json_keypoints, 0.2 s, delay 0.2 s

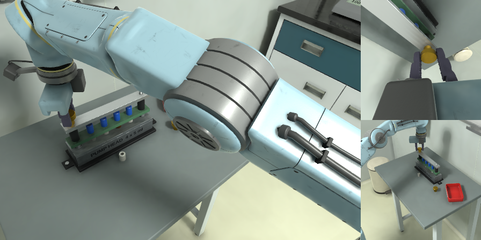R 736 227 149, 0 0 -100, -84 55 0, 28. Camera 297 335 527, 50 -52 -69, -65 -75 8
{"arm": {"points": [736.2, 227.1, 269.1, 756.5, 213.6, 149.1, 716.0, 240.2, 149.0]}}

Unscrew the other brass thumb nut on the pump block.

{"arm": {"points": [737.1, 238.2, 271.1, 756.0, 243.2, 151.2, 718.5, 232.8, 151.1]}}
